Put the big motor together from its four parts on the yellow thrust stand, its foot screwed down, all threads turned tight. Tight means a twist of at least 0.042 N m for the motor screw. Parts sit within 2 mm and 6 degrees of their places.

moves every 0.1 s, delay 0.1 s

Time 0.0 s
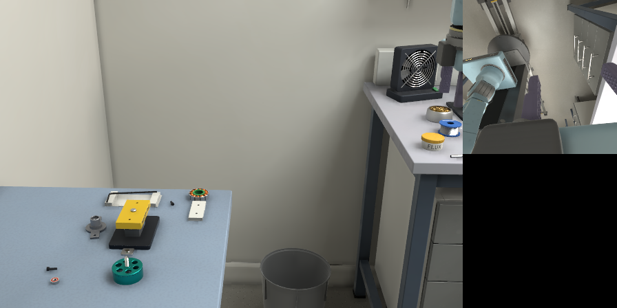C523 R594570469500600499505501600072e634547404

hold
B503500500
B511500500
B523500500
B535500500
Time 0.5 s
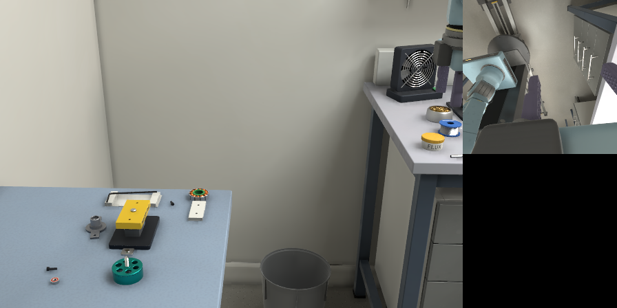C523 R592570469500600500505500600072e633547404

B545500500
B552500500
B557500499
B562500499
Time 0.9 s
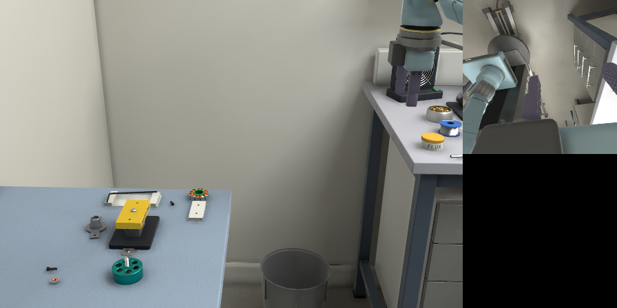C523 R572570470500600500505500600072e615547405

B563500500
B562500500
B560500500
B555500500
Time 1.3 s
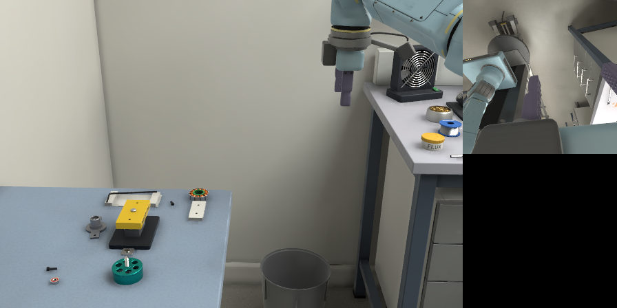C523 R544570472500600499505500600072e587547406

B549500500
B540500500
B530500500
B520500500
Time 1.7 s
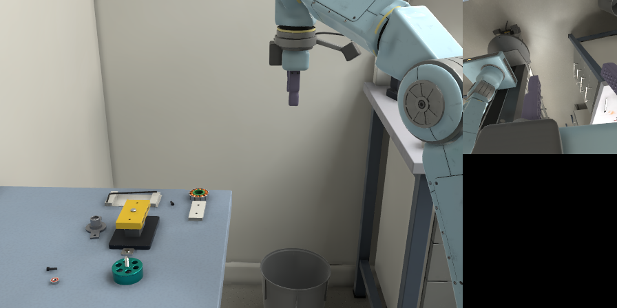C523 R524570473500600499505500600072e565547407

hold
hold
hold
hold
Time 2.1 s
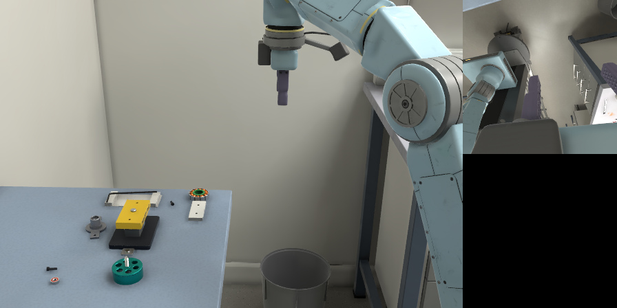C523 R521570473500600500505500600072e560547408

hold
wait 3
Re501494498
R500501500
Re502490497
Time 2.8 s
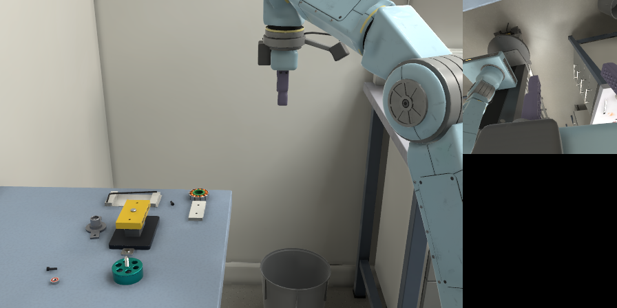C523 R521570473500600499505500600072e561546407

Re503488497
Re503485496
Re502485496
Re502484497
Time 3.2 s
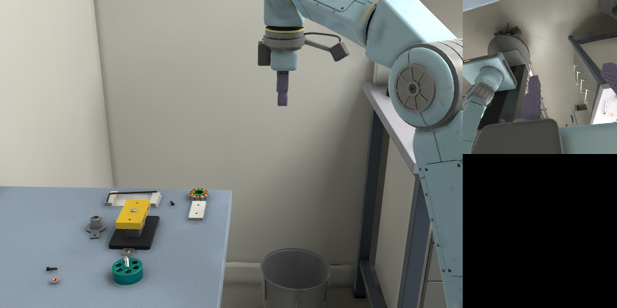C523 R521570473500600499505501600072e561541406

Re503483497
Re502482497
Re502480497
Re502479497
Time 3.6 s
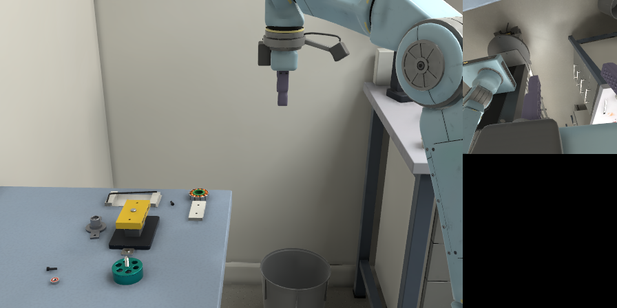C523 R521570473500600499506501600072e563534405

Re501479498
Re501480499
Re501479499
Re501479500
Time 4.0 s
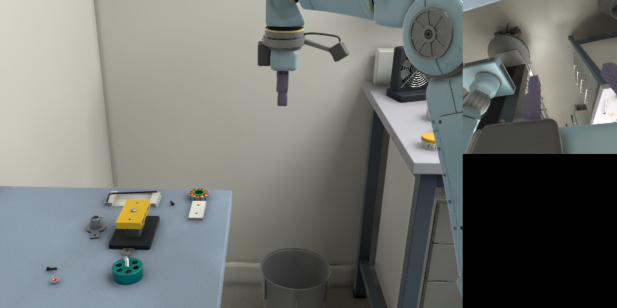C523 R521570473500600499505501600072e563525404

R500500501e500479500
Re500479501
Re500479501
Re499480501
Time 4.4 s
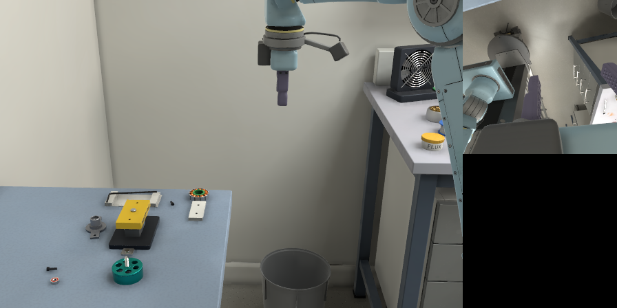C523 R521570473500600499505501600072e563515404

Re499481501
Re499481502
R500500500e499481503
Re499481503
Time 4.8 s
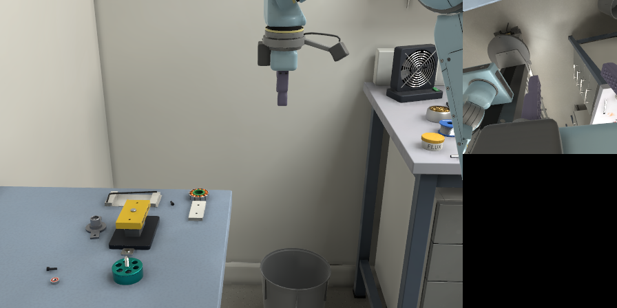C523 R521570473500600499505501600072e563507405

Re499481504
Re498481504
Re498481504
Re498481505
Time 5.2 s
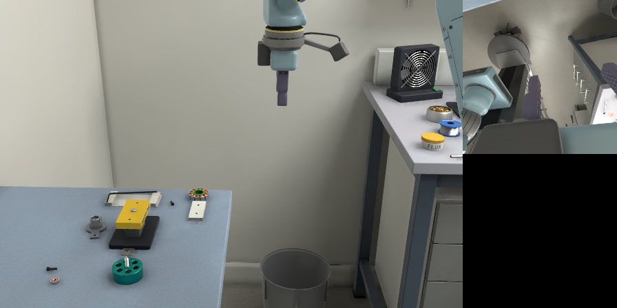C523 R521570473500600499505501600072e562499406

Re498481505
Re497482505
Re498485505
Re498488504
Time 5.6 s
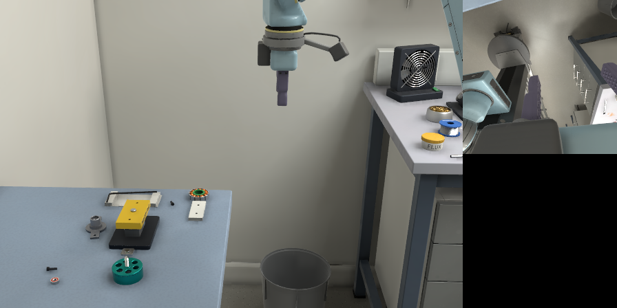C523 R521570473500600499505501600072e561490408

R500499500e498490503
Re499491503
Re499492503
hold
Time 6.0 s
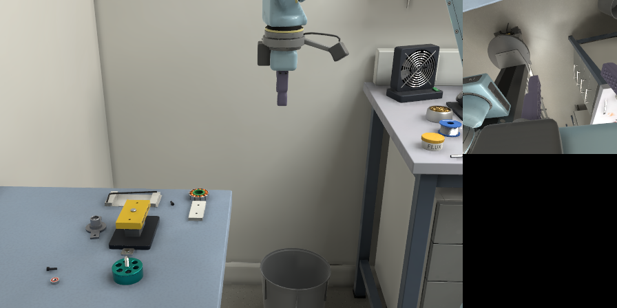C523 R521570473500600499505501600072e561486410

Re499495502
R500499500
hold
hold
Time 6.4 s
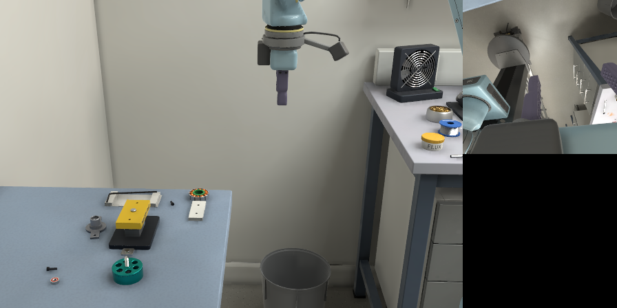C523 R521570473500600500505500600072e560484411

hold
R493502499500500500460
R485506497500499500460
R473512494500498500460
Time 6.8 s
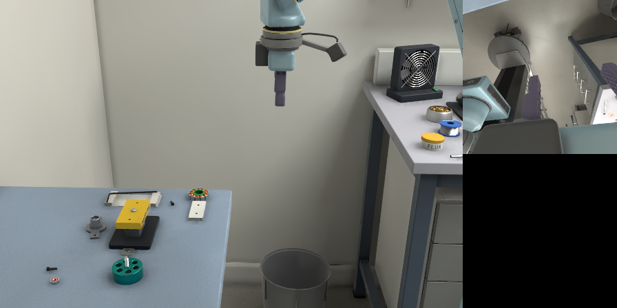C523 R519571473500600499505500600069e560484411

R464516492500498500461
R458519491501497500500
R455520490501497501500
R454521489500497501500
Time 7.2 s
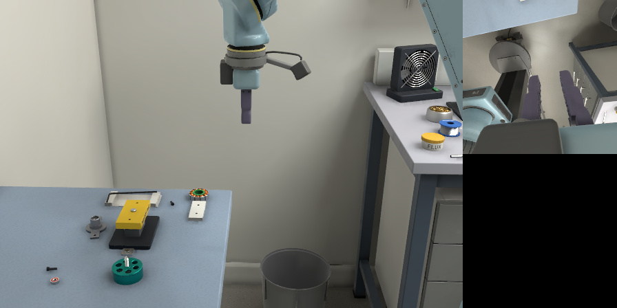C523 R503578469500600500501500600025e552488414

R454522490500497500500
R454522490500497500500
R455521490500498500500
R455522490500498500500
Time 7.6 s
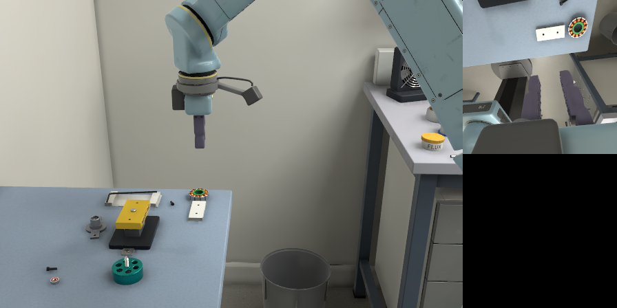C523 R483588465500600500497500600025e539496418

R455522490500497501500
R455523490500497501500
R455523490500497500500
R455524490501498500500
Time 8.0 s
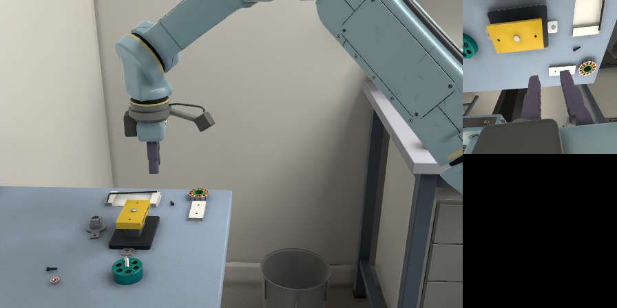C523 R463598460500600500493500600025e525507420

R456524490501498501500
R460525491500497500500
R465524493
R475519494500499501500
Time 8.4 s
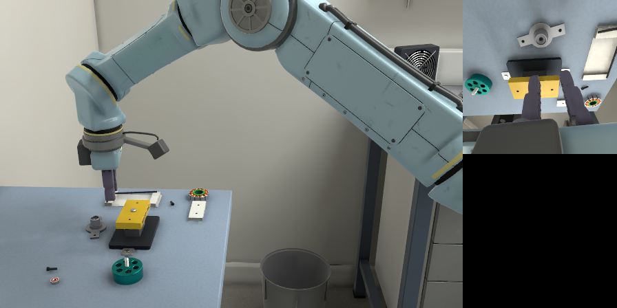C523 R445608456501600500489500599025e511521420

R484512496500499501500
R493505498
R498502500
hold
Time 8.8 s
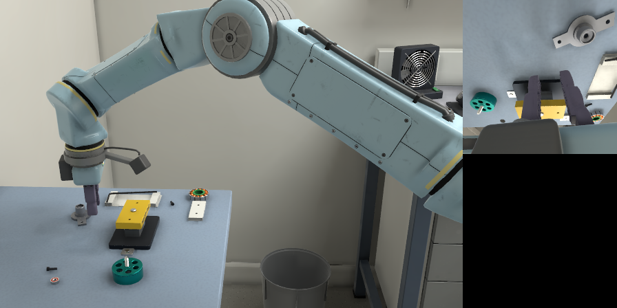C523 R439613455500600500488500599025e505529419

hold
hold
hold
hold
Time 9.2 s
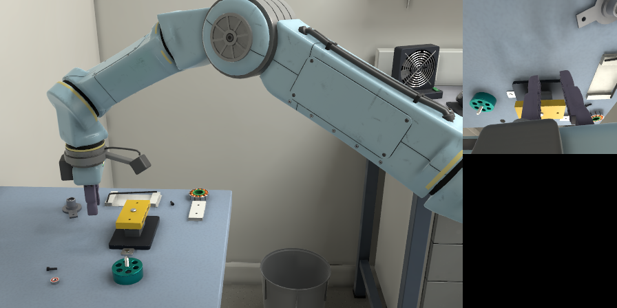C523 R439613455500600500488500599025e505530420

R497496503500502501500
R492493508500505503500
R484491517500510507500
R477492524499515511500
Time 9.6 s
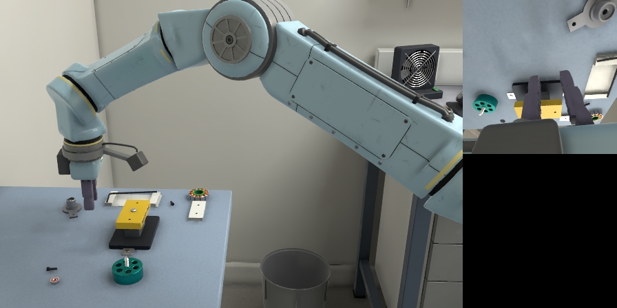C523 R436611457496600500494499600025e505530420

R474499527500518513500
R474506526501517514500
R481509520501513511500
R489508513501508507500
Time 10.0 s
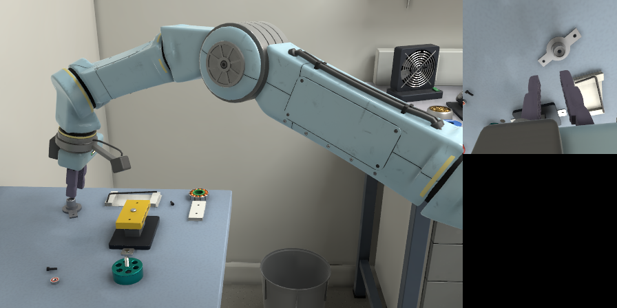C523 R425611468478598504518500598025e504539424

R495505505
hold
R500500500
hold
hold
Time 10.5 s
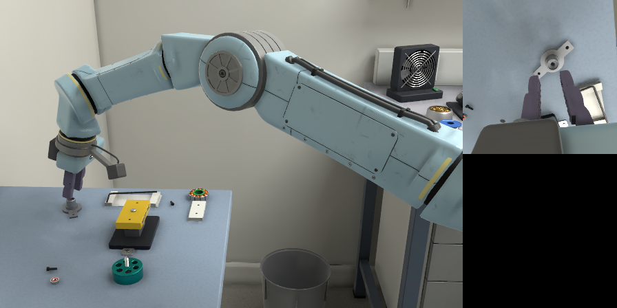C523 R424613471475597506523500597025e503542426

R498502502501503502500
R496504504501506504500
R494506506502509506500
R493508507503511508500
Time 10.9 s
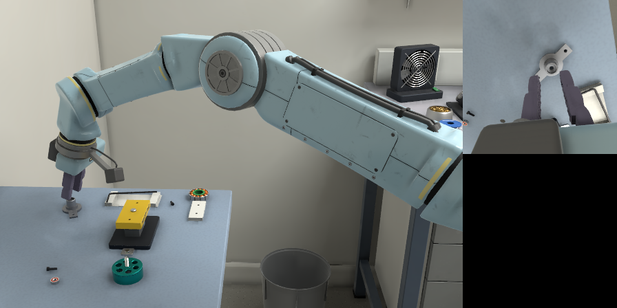C523 R422614472471595508528500596025e503542426

R494510506502509506500
R497510504501505503500
R499509502
R500505501
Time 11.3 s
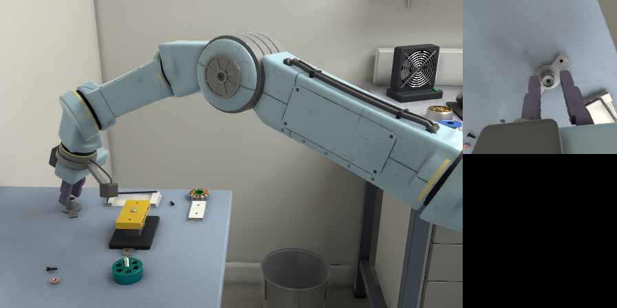C523 R420618474466593514539500592025e503543425

R500503501
hold
hold
hold
R500500500500501500476
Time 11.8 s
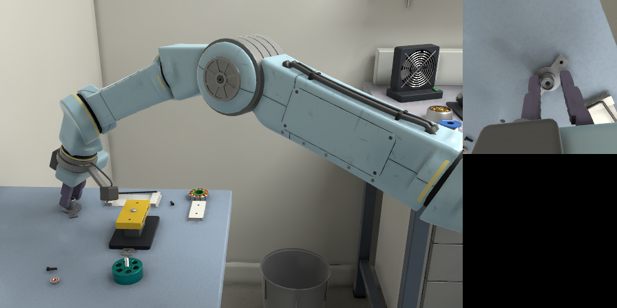C523 R420620474466593514539500592025e503544426

hold
hold
hold
hold
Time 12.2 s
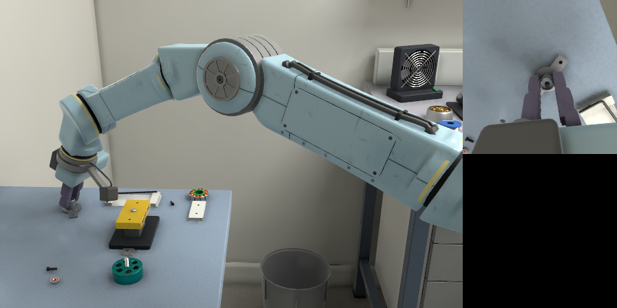C523 R420620474466593515540500592016e502544425

hold
R500497500
R500491500500499500500
R502488499
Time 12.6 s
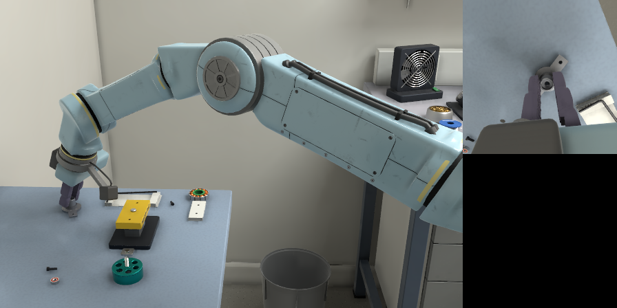C523 R420619474466593515540500592016e503543425

R505488497500501500500
R511487493500504500500
R520483487500508500500
R529480482500510500500
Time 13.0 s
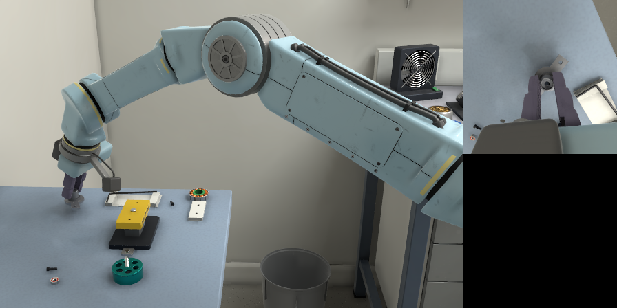C523 R424613472466593516543500590016e504537424

R534481478500511500500
R537484476500513499500
R539486475500514499500
R538491476500513500500
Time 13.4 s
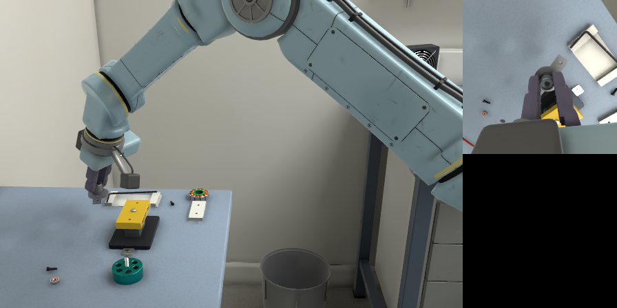C523 R439605463469593522559500581016e511516414

R535496478500512500500
R528500483499509499500
R518502489499506499500
R510503495500503500500
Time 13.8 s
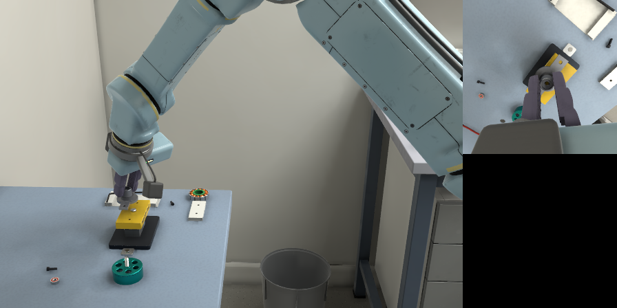C523 R453603454473593526571500571016e516504404

hold
R500500499
hold
hold
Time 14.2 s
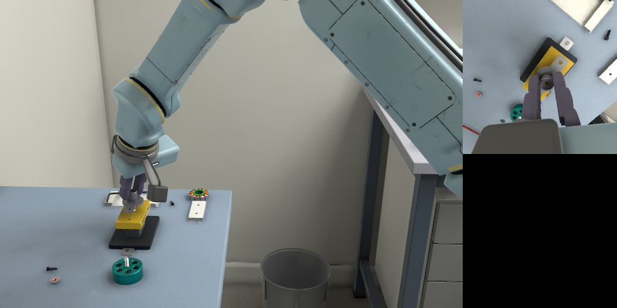C523 R454604453474593527572500569016e517503402

hold
R500502500500501500500
R500503499
R500505499
R500506500
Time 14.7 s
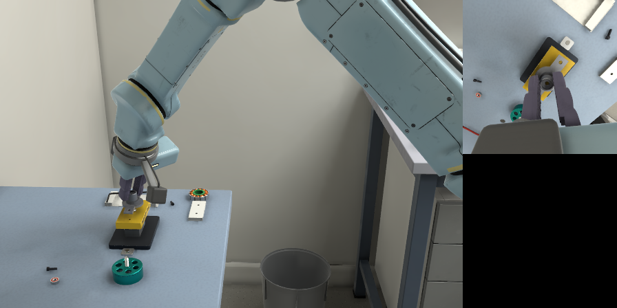C523 R454605453474593527572500569016e516503402

R500507500500501500500
R500506500
R500505500
R500504500
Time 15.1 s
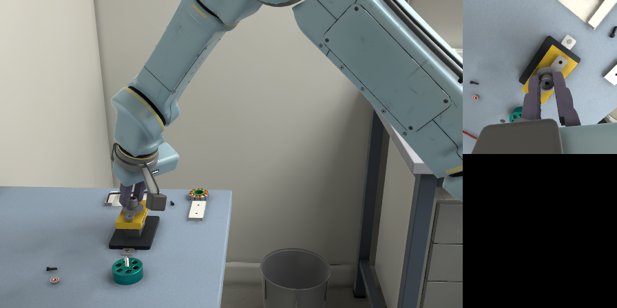C523 R454607453474593527573500568016e515504402

R500502500
hold
hold
R500502500500500500510
R500502500500500500508
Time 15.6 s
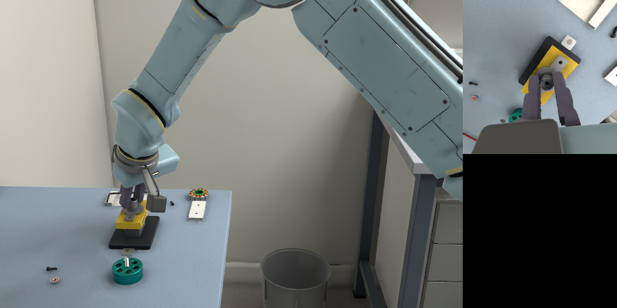C523 R454608453474593528573500568017e514505402

hold
hold
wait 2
R499492500
R499485500
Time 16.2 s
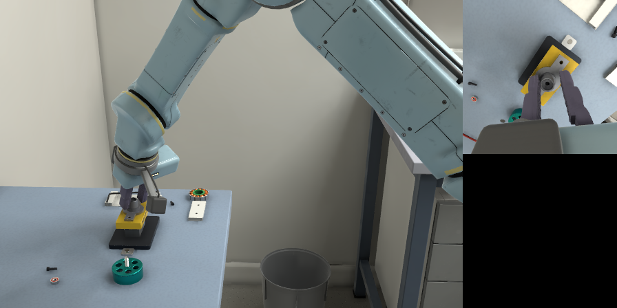C523 R454608453474593528573500568024e514505402

R502485502499502499500
R506490508497505497500
R512494519494510495500
R517498528492514494500e502507520
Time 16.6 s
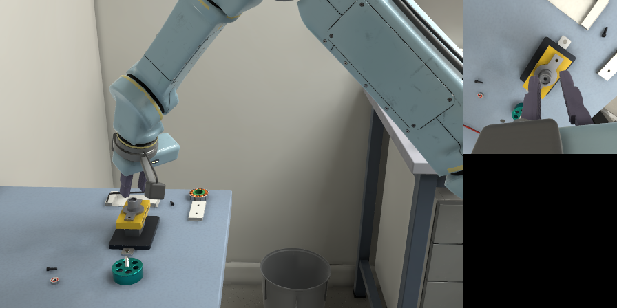C523 R455603454477594527575500566024e516503401

R521508534491517494500
R522516536491519495500
R521523534493518496500
R517525529496515498500
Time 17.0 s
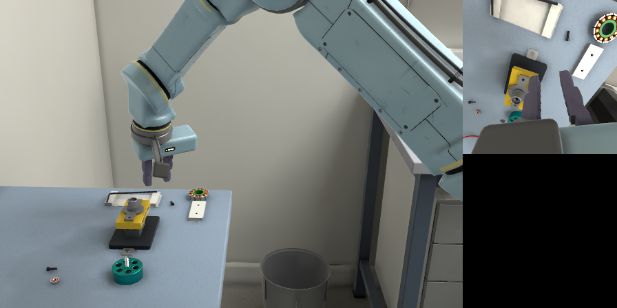C523 R464605468491598518589500545024e516508411

R512521520498510499500
R507514512499506500500
R503506505
hold
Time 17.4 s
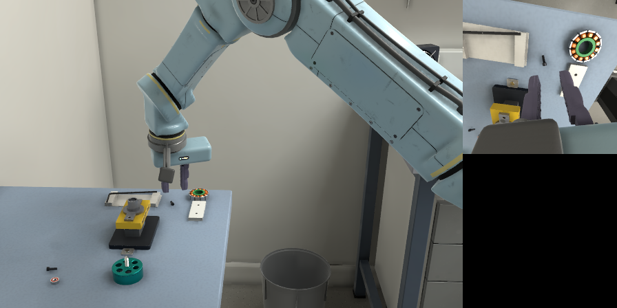C523 R469614477495599515596500530024e514516419

hold
hold
hold
R500504500500500500486
R500508500
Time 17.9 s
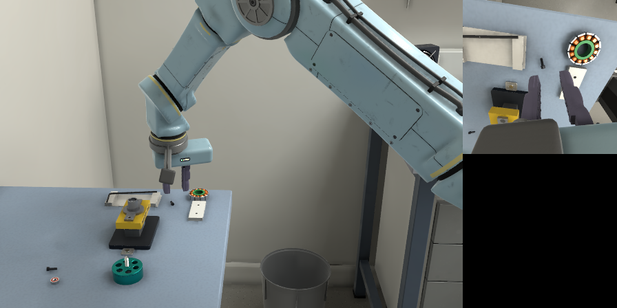C523 R469615478495599515596500529024e514516419

R500513499500499500500
R500515499
R501514500
R501510501
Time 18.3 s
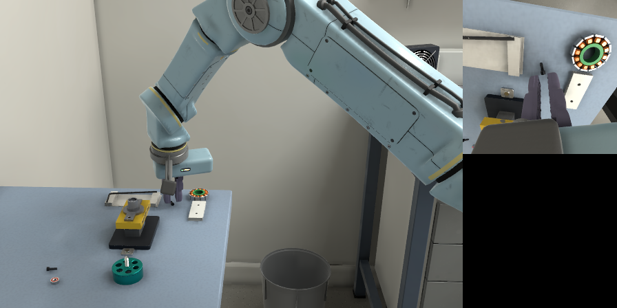C523 R469620478495599515595500530010e513519420

R501507501
R500505500
R500503500
hold
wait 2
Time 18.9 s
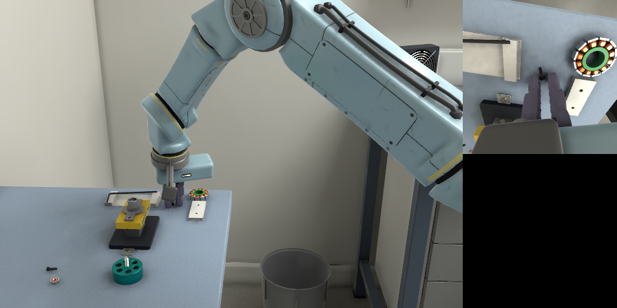C523 R470622478495599515595500530010e512520421

hold
R500503500500500500490
hold
hold
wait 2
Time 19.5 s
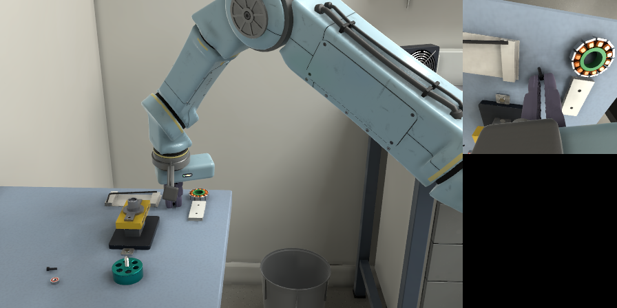C523 R470622478495599516595500530006e512520421

hold
hold
hold
R499496500
R500489500
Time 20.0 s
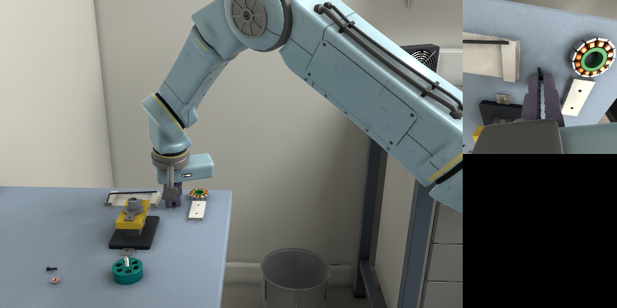C523 R470622478495599515595500530005e512520421

R500487498497502499500
R499489496492506497500
R496489493485510496500e503508512
R495487490479514495500e507514522
